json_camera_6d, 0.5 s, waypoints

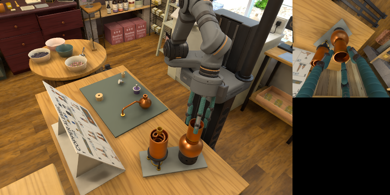R 187 102 750, -10 90 42, 96 -3 28, 55. Base. Camera 1641, 1 -74 -67
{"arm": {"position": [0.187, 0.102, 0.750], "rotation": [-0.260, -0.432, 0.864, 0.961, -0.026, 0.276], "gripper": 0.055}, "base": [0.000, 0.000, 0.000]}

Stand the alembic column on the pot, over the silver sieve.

{"arm": {"position": [0.186, 0.106, 0.753], "rotation": [-0.259, -0.433, 0.863, 0.961, -0.028, 0.274], "gripper": 0.069}, "base": [0.000, 0.000, 0.000]}
